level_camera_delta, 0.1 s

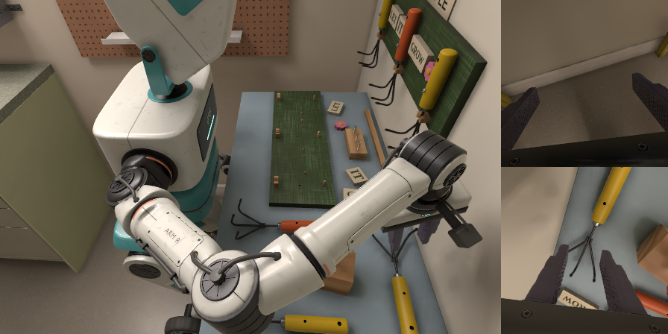R 281 536 314, 24 96 12, -96 25 -11, 44. L 62 999 737, 66 69 -28, -31 -8 -95, 128. Base. Camera 1545, -3 71 70, 100 5 0

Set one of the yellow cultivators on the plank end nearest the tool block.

R510537490508515503500 L500500500
